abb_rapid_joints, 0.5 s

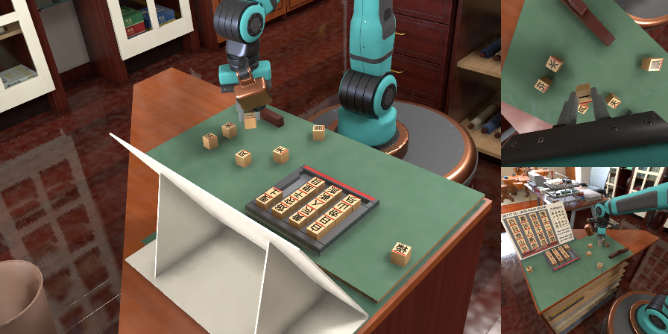R joints -18 -5 122 0 63 -43, 542 150 806, 0 -1 -100, -88 48 0, 25. Camera 1037 1113 1430, -36 -73 -58, -86 51 -9
MoveAbsJ [-17.5,-5.1,121.7,-0.5,63.5,-43.5], vmax, fine, tool0;
g_MoveTo 24.8;

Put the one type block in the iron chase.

MoveAbsJ [-25.4,-0.5,117.0,-0.4,63.3,-89.6], vmax, fine, tool0;
g_MoveTo 0.0;
